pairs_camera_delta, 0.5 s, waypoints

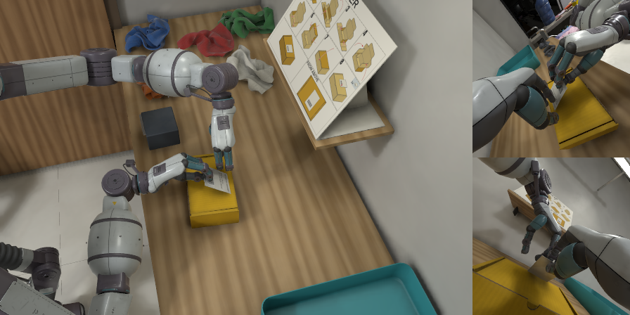R -93 53 1381, 81 25 53, 56 -60 -58, 0, tips 22 51 153, 30 67 154, 6 66 154. L -45 4 1420, 1 63 78, -17 -76 62, 26, tips 22 -35 153, 30 -81 154, 6 -81 154. Base. Camera 1239, 0 -63 -78

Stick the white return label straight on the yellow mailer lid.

R: position x=-16 y=+16 z=+17 rotation rx=+0.0 ry=-0.1 rz=-0.1 thumb thumb_x=+2 thumb_y=+16 thumb_z=-6 index index_x=-1 index_y=-10 index_z=-4 middle middle_x=+1 middle_y=-5 middle_z=-2 | L: position x=+1 y=+49 z=-17 rotation rx=+0.0 ry=+0.7 rz=+0.8 grip=+1 thumb thumb_x=+0 thumb_y=+0 thumb_z=+0 index index_x=+0 index_y=+0 index_z=+0 middle middle_x=+0 middle_y=-1 middle_z=+0 | base forward=+0 left=+0 turn_left=+0.0
